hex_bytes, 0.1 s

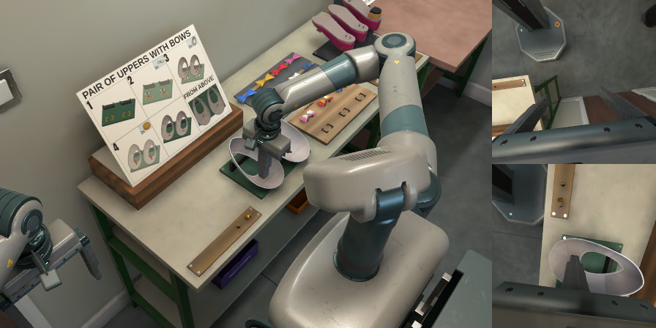R 52 1032 872, -2 100 1, -76 -2 64, 0. L -327 793 373, 0 100 0, -65 0 -76, 128. Base. Camera 1072, 0 75 66, 100 0 0

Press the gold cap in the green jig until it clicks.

80780D7A8800800800FF4800800800800800800000800800800
